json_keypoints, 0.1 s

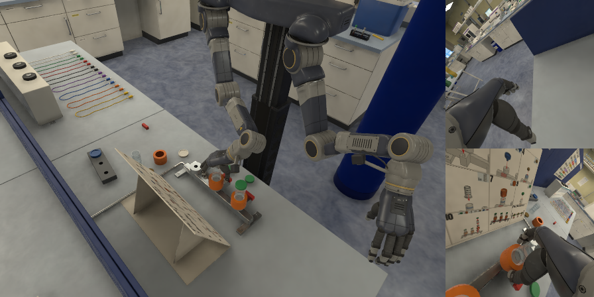R 391 147 108, 0 -1 -100, 47 -88 0, 63, tips 15 8 124, 24 86 125, 6 86 125, -10 41 64, -22 39 59. L 343 660 283, -1 0 -100, -87 -50 0, 96, tips 15 12 123, 21 -106 124, 4 -106 125, -13 -107 122, -28 -104 102. Base. Camera 874 627 895, -53 -50 -68, -71 70 4
{"right": {"points": [391.5, 147.9, 227.6, 371.9, 184.0, 107.4, 411.0, 110.5, 107.8], "thumb": [14.5, 7.6, 124.1], "index": [23.6, 85.9, 125.4], "middle": [6.0, 85.9, 125.3], "ring": [-9.9, 40.9, 64.4], "little": [-21.6, 39.2, 58.9]}, "left": {"points": [344.0, 659.2, 403.1, 292.9, 630.7, 283.3, 393.5, 688.4, 282.8], "thumb": [15.0, 12.0, 123.1], "index": [21.1, -105.7, 124.2], "middle": [4.0, -106.2, 125.3], "ring": [-12.5, -106.9, 121.6], "little": [-28.1, -104.4, 102.2]}, "base": [0.0, 0.0, 0.000]}

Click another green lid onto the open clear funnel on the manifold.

{"right": {"points": [390.8, 147.8, 233.9, 371.2, 183.9, 113.7, 410.4, 110.4, 114.1], "thumb": [14.7, 7.6, 124.0], "index": [23.6, 85.8, 125.4], "middle": [6.1, 85.7, 125.3], "ring": [-9.9, 41.1, 65.5], "little": [-21.5, 39.4, 59.0]}, "left": {"points": [343.9, 659.0, 403.3, 292.8, 630.5, 283.6, 393.4, 688.2, 283.0]}, "base": [-0.1, 0.0, 0.000]}
